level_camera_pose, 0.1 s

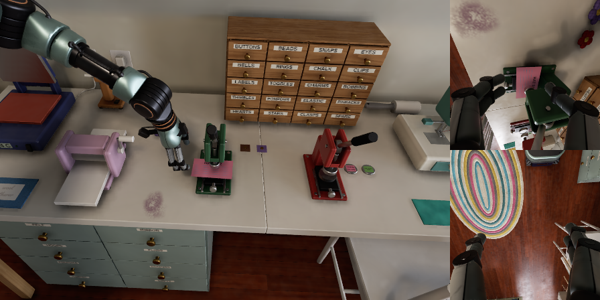R 144 427 -220, 0 100 0, 4 0 100, 126, tips 0 -75 146, 12 74 147, -12 74 147. L -99 608 591, 22 95 22, 4 -23 97, 65, tips 0 42 145, 12 -41 147, -12 -41 146. Camera 749, 2 71 71, 100 -3 0
R536607195500600500504500600126t500500500i500500500m500500500 L475652398522595522504477597065t500500500i500500500m500500500

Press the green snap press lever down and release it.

L477645392527589536502462593066
